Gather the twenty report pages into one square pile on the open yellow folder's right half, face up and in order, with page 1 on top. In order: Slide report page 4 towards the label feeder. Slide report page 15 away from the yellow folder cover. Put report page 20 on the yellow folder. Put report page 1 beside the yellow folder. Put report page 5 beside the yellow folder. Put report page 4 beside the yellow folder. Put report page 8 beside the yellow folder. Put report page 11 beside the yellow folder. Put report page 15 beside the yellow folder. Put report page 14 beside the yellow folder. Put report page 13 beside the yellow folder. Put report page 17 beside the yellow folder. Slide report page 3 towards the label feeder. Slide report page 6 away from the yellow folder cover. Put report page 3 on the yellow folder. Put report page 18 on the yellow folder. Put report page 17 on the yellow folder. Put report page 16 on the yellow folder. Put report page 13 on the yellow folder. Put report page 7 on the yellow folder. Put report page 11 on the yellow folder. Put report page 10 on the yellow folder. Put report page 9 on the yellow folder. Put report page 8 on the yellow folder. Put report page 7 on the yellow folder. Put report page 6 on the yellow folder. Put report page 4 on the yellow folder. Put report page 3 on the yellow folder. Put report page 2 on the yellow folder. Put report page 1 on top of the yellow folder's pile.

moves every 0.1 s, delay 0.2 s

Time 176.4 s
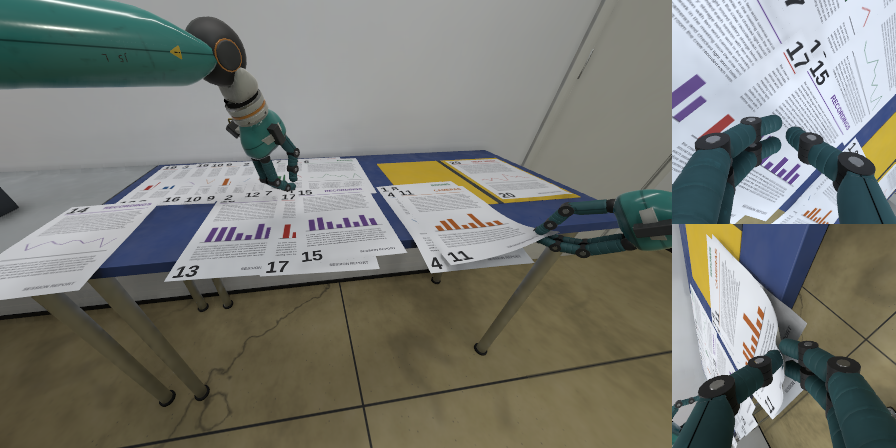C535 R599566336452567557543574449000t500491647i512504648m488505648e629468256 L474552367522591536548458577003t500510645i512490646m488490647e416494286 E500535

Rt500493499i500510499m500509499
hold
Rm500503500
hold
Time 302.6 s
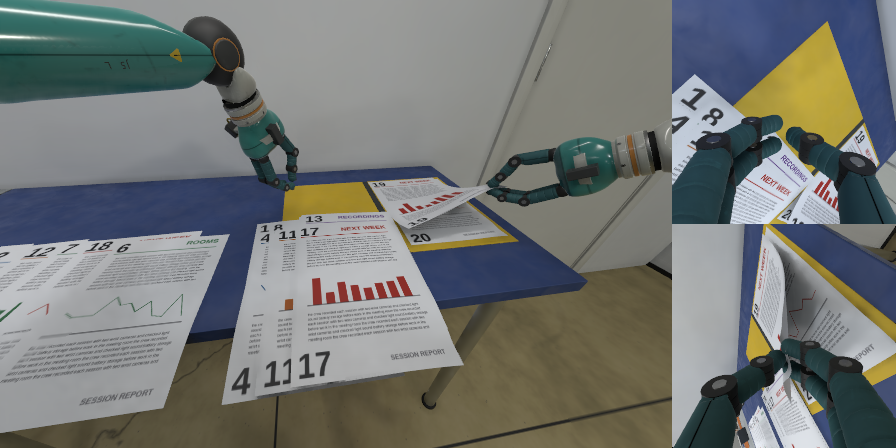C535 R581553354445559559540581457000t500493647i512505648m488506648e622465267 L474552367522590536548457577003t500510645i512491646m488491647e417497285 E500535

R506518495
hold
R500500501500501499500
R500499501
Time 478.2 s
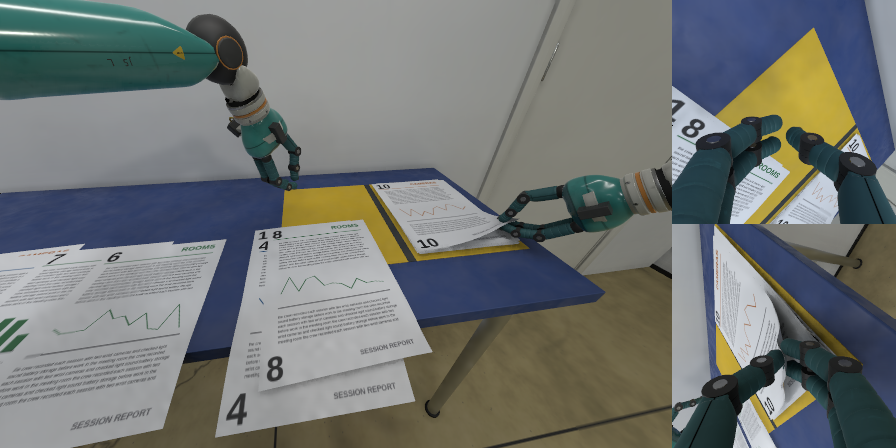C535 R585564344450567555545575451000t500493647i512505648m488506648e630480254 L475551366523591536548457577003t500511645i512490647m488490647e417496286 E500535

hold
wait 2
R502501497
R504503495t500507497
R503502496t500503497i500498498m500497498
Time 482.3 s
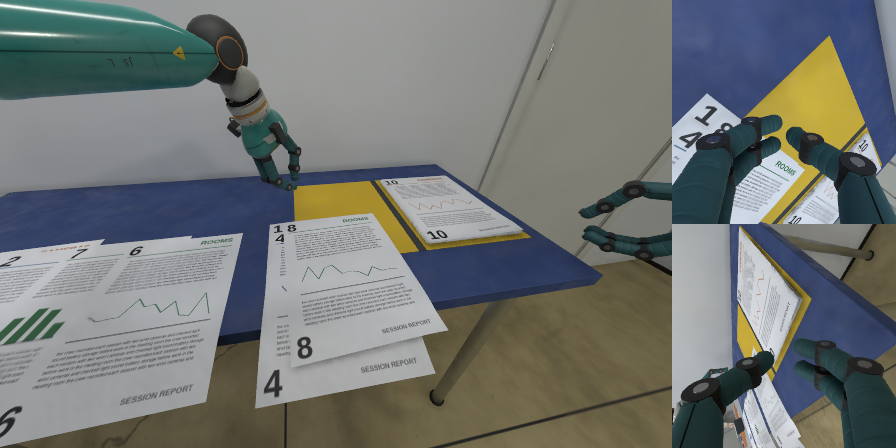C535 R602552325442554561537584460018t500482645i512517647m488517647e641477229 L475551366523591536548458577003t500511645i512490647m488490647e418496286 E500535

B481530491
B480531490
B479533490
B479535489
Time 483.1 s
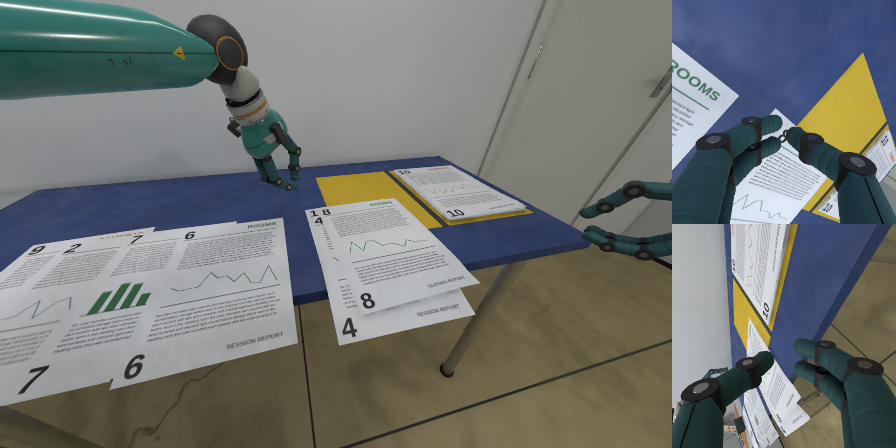C535 R602552325442554561537584460018t500482645i512517647m488517647e642477230 L475551366523591536548458577003t500511645i512490647m488490647e419496287 E500535

B476539488
R500500500 B476539488
B475539488
B475539488
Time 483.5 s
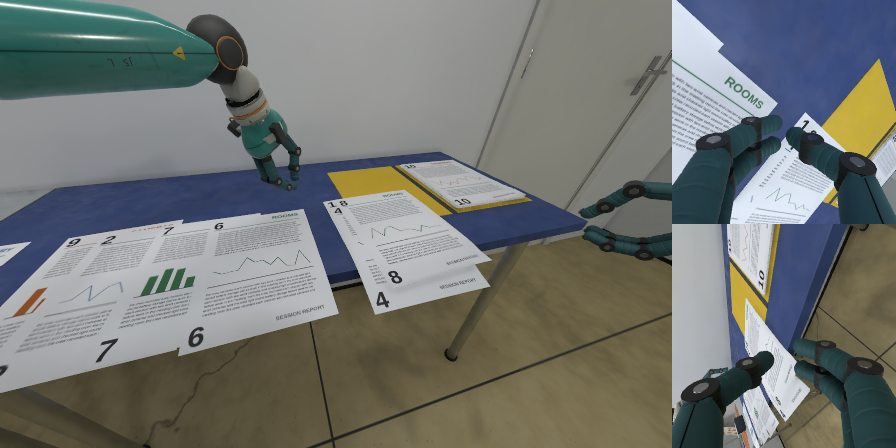C535 R602552325442554561537584460018t500482645i512517647m488517647e642477230 L475551366523591536548457577003t500511645i512490647m488490647e419496287 E500535

B476538488
B477537489
B478536489
B478535489
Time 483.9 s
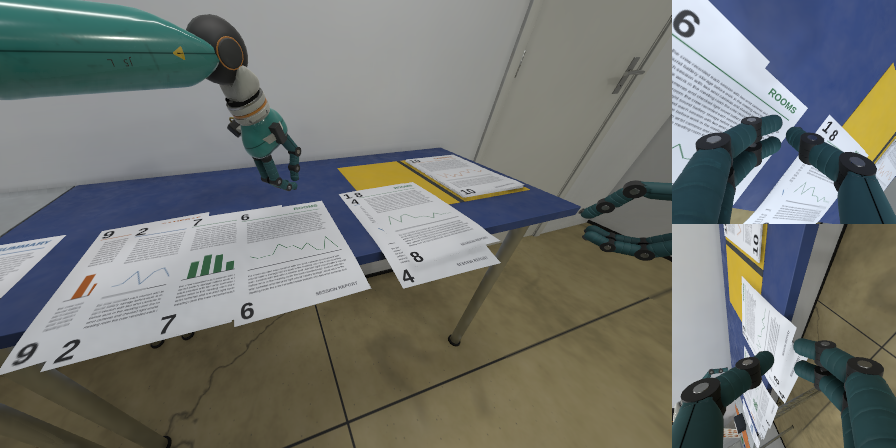C535 R602552325442554561537584460018t500482645i512517647m488517647e642477230 L475551366523590536548457577003t500511645i512490647m488490647e419496287 E500535

B479533490
B480532490
B482530490
B483528491
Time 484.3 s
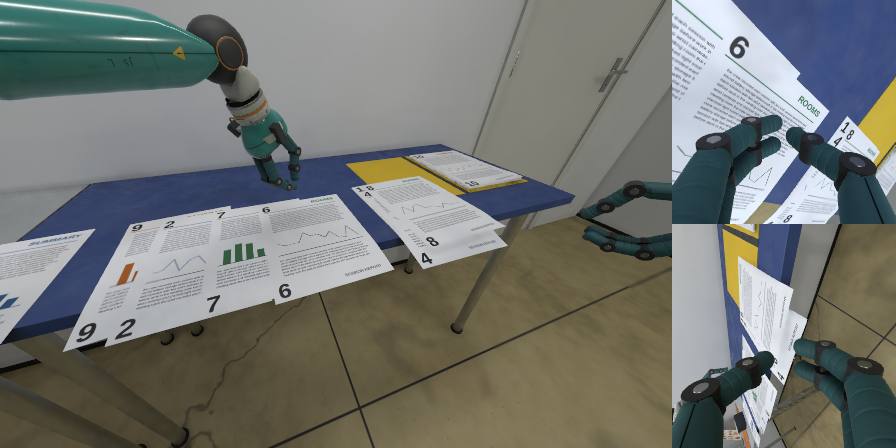C535 R602552325442554561537584460018t500482645i512517647m488517647e642477230 L475551366523590536548457577003t500511645i512490647m488490647e419496287 E500535

B484525493
B485523493
B487521493
B489518494
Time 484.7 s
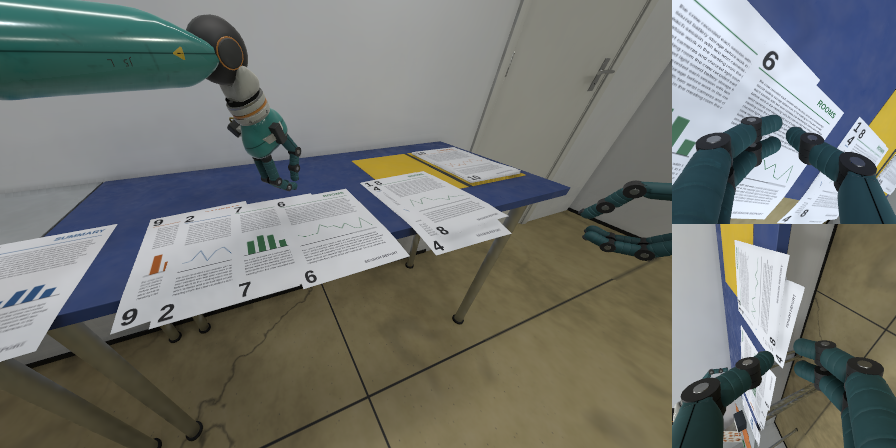C535 R602552325443554561537584460018t500482645i512517647m488517647e641477229 L475551366523590536548457577003t500511645i512490647m488490647e418496286 E500535

B490515496
B492512496
B494509497
B496507498
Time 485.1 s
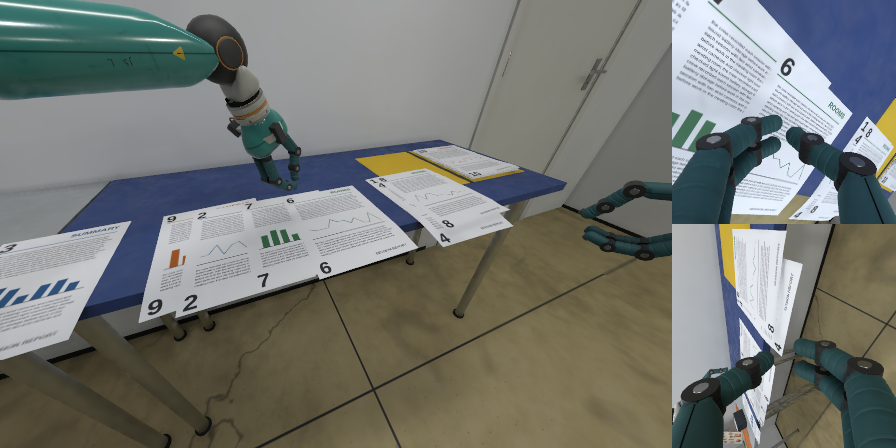C535 R602552325443554561537584460018t500482645i512517647m488517647e641477229 L475551366523590536548457577003t500511645i512490647m488490647e418496286 E500535

B498504499
hold
hold
R480509496501498502500
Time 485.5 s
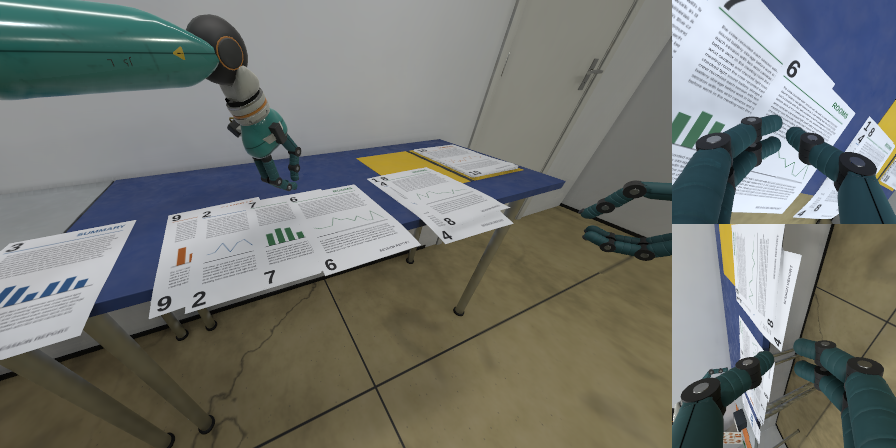C535 R602552325443554561537584460018t500482645i512517647m488517647e640477228 L475551366523590536548457577003t500511645i512490647m488490647e417496286 E500535

R459518492502496503500
R451522491503495503500
R453520492503495503500
R453520491503496504500
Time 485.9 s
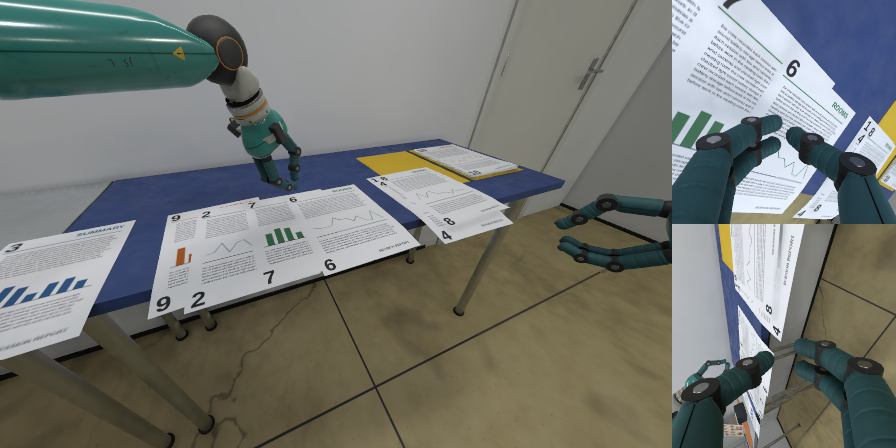C535 R590557323439551560536586464018t500482645i512517647m488517647e640482228 L475551366523591536548458577003t500511645i512490647m488490647e417496286 E500535

R453521491503496504500
R453521491503495504500
R452521491502495503500
R453521491502496503500
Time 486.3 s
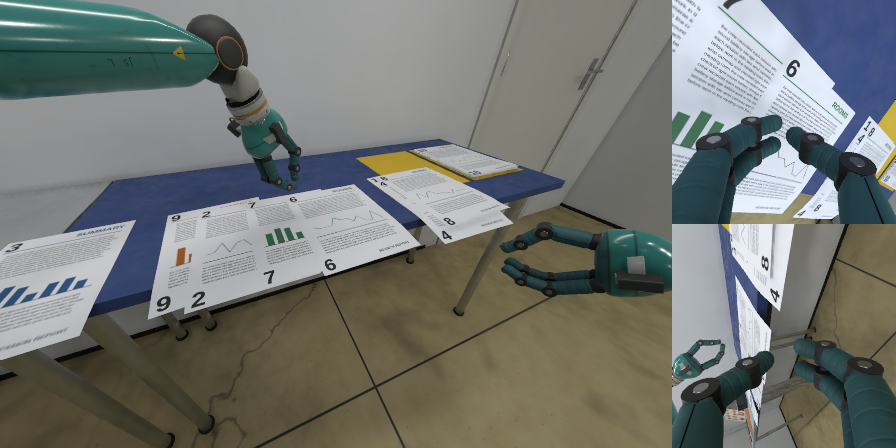C535 R569566319432544558533590470018t500482645i512517647m488517647e636496229 L475551366523591536548457577003t500511645i512490647m488490647e417496286 E500535

R453520492503495504500
R453521491503495504500
R453520491503495503500e477530506 L500503499
R453521491502496503500 L498516497
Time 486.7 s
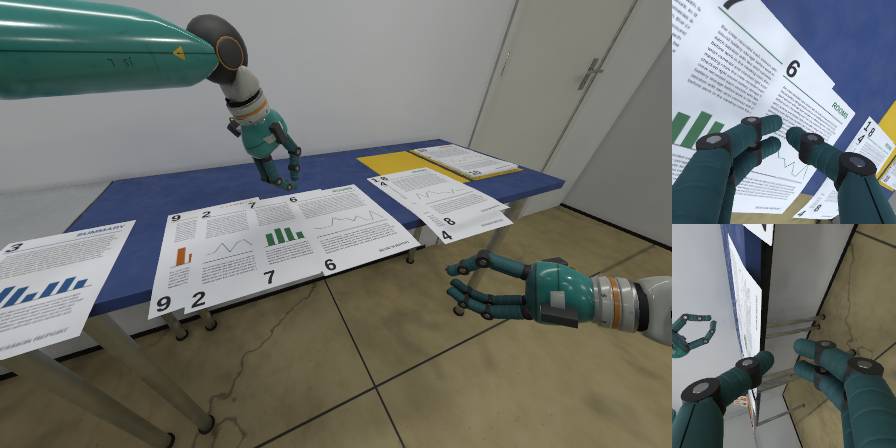C535 R547575315425538554530593477018t500482645i512517647m488517647e628511230 L475551366523591536548458577003t500511645i512490647m488490647e417496286 E500535

R453520492502496503500 L496530495
R453520491503495503500 L496536495500499500500
R453520492503495504500 L498534497500499500500
R454520494502496503500 L499526499
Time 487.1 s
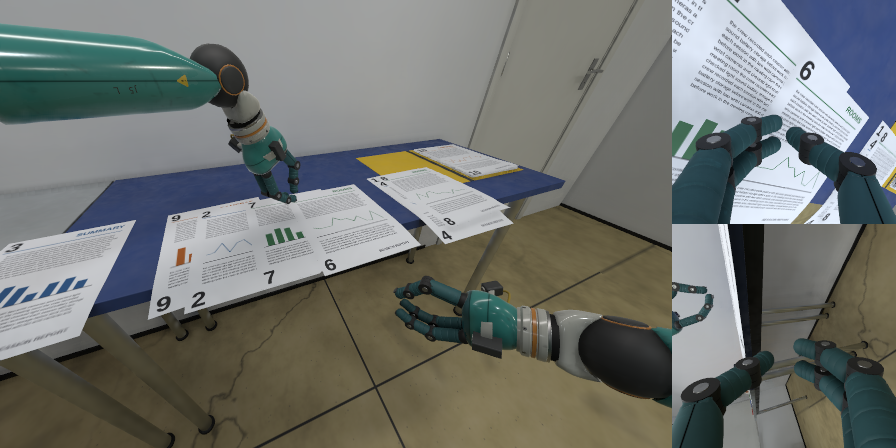C535 R526584311420532550527595482018t500482645i512517647m488517647e617525232 L474560365523591536548458577003t500511645i512490647m488490647e417500284 E500535

R454519499502497502500 L499515500
R455516510501498502500 L500508500
R459513521500499501500 L500504500
R464508529
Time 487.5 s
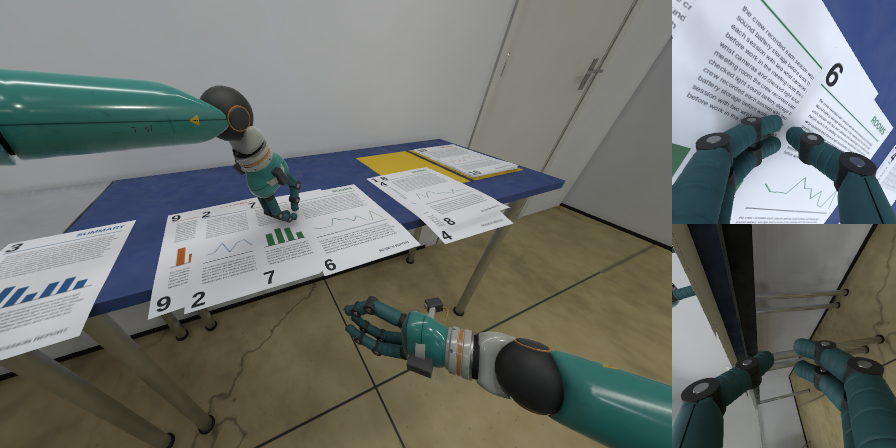C535 R505592310415526546523597487018t500482645i512517647m488517647e600537234 L474570364522591536548458577003t500511645i512491647m488490647e419504283 E500535

R469505532 Lm500499500
R473501534
R478495533 Li500498501
R487478522e499487523
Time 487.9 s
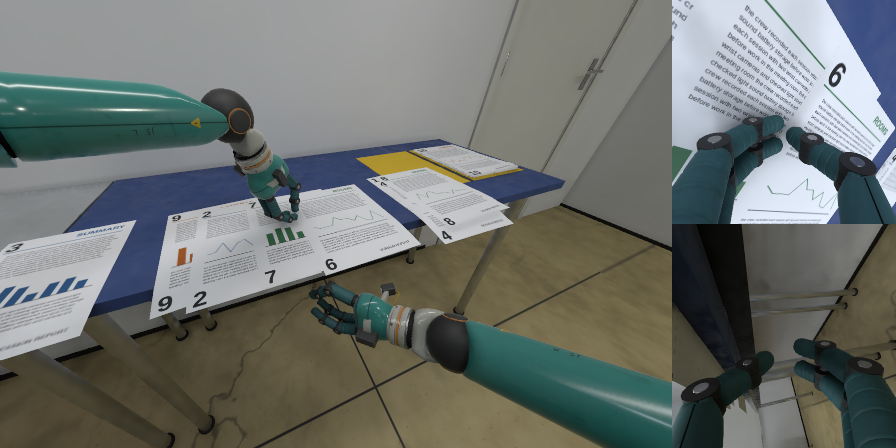C535 R490595323415525546522597488018t500482645i512517647m488517647e582541245 L474570364522591536548458577002t500511645i512492646m488492646e419505283 E500535

R496461508 L500501500i500497501m500498501
R501455501 Lm500497501
R500457499
R496471498 Li500497501
